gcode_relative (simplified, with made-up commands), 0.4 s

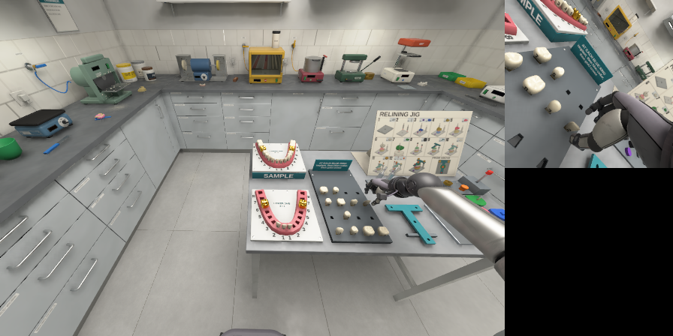R 544 -445 50, 0 0 -100, 100 0 0, 26, tips 13 13 105, 13 66 105, 5 37 62, -8 34 56. Base. Camera 134 -1 566, 74 1 -67, 2 -100 0

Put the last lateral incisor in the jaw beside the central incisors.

G91 G1 X0.0 Y0.6 Z-28.0 A0.0 B0.0 C0.0 S16.0
M100 (thumb) 0.0 7.9 0.1
M100 (index) 0.0 -6.7 0.1
